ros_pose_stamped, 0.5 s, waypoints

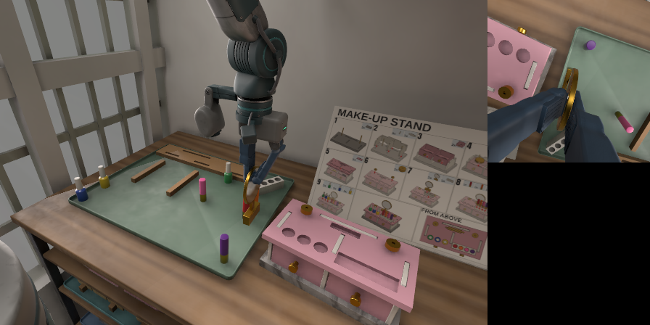R 533 -152 177, 1 -2 -100, -10 100 -2, 5. Base. Camera 111 -376 483, 75 44 -49, 52 -85 4
pose: {position: {x: 0.5334, y: -0.1515, z: 0.1765}, orientation: {x: -0.049, y: 0.999, z: -0.010, w: 0.002}}
gripper: {position: 0.0050}
base: {forward: 0.0000, left: 0.0000, turn_left: 0.000}

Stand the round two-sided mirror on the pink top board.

pose: {position: {x: 0.5520, y: -0.2605, z: 0.2299}, orientation: {x: -0.426, y: 0.903, z: -0.059, w: 0.011}}
gripper: {position: 0.0000}
